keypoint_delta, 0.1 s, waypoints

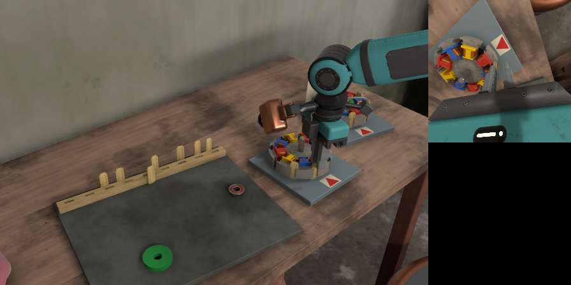R 236 636 842, 0 100 0, 33 0 -94, 15. Camera 710, 0 57 82, 100 0 0

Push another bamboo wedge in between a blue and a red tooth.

R499499500501501498501500498
